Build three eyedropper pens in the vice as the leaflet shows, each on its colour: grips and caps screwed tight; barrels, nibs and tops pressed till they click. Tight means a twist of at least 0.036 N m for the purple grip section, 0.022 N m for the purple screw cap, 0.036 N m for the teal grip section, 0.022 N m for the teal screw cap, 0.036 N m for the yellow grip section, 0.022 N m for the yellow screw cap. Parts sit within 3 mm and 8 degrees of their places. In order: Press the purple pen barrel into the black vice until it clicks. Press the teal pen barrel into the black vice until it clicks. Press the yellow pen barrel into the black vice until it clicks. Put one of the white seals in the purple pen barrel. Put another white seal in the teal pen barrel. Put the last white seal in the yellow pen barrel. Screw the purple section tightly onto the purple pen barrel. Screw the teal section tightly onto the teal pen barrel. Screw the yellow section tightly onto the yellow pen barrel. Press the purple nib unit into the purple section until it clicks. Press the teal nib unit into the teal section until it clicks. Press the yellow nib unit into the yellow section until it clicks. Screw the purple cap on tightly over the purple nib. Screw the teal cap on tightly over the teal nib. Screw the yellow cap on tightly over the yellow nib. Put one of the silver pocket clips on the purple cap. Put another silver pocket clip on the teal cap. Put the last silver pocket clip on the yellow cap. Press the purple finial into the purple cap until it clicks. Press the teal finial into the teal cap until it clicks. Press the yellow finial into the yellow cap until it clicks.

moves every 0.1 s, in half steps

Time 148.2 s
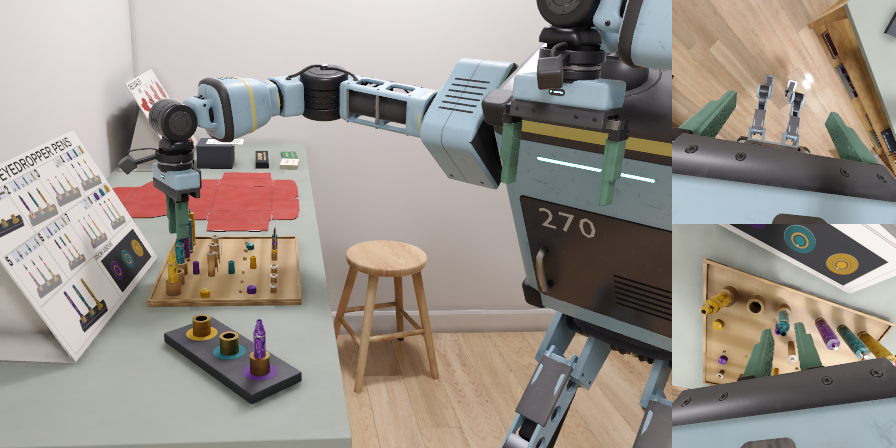C519 R429612553499600502442498582026e497547589 L566554441500600501429500571110e623513390

R500550500
R500536500
R500520500
R500508500
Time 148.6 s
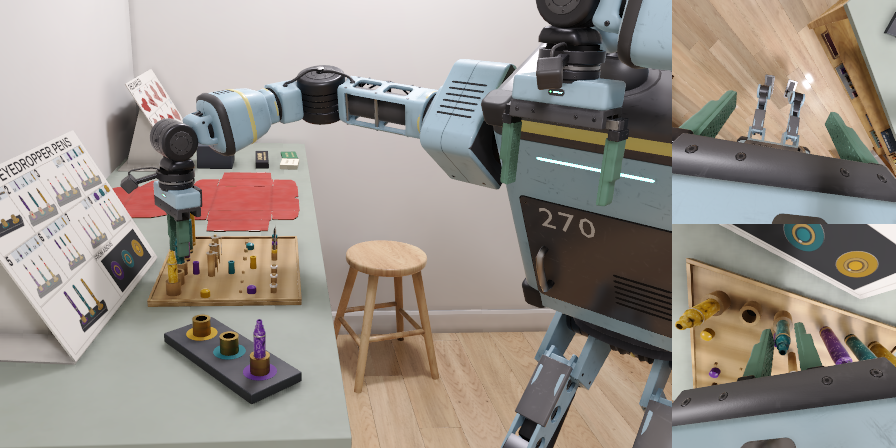C519 R429620553499600502442498582026e496547588 L566554441500600501429500571110e623513390

hold
hold
R500500500500500500473
hold
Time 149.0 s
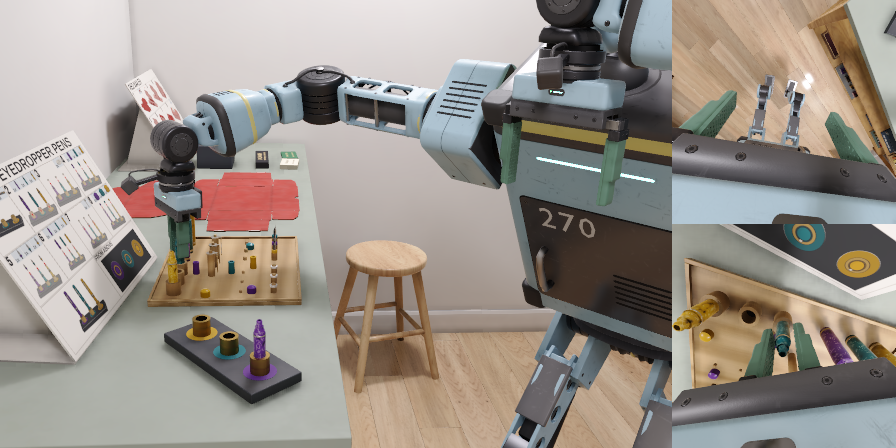C519 R429620553499600502442498582017e496548588 L566554441500600501429500571110e623513390

hold
hold
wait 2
R500494500
R500486500
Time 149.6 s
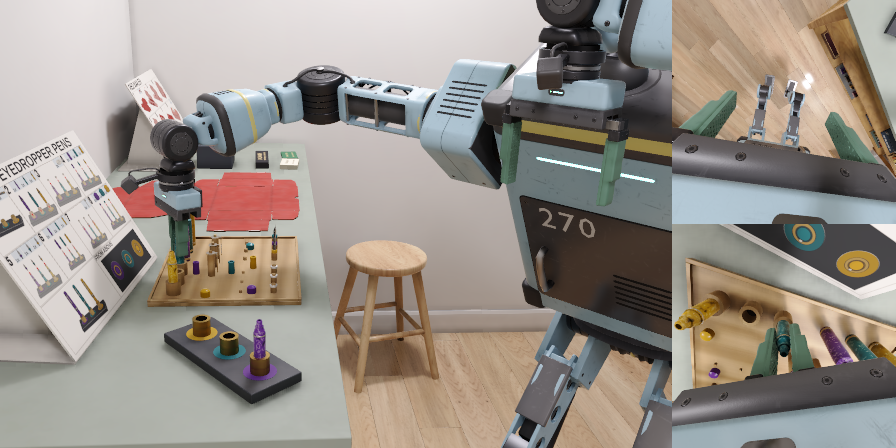C519 R429619553499600502442498582015e496547588 L566554441500600501429500571110e623513390

R500468500
R501450496
R508424481e503496506
R517410462
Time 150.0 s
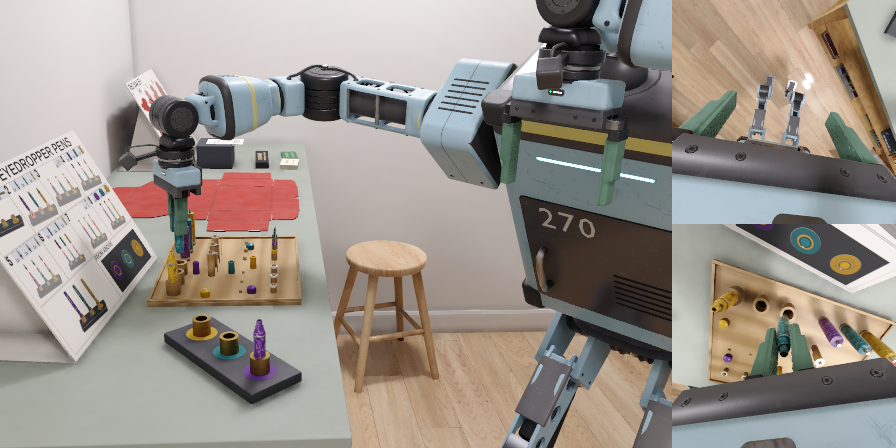C519 R430606551499600501442498582015e497547590 L566554441500600501429500571110e623513390

R532428432
R545456404
R549484391500502498500
R551500389
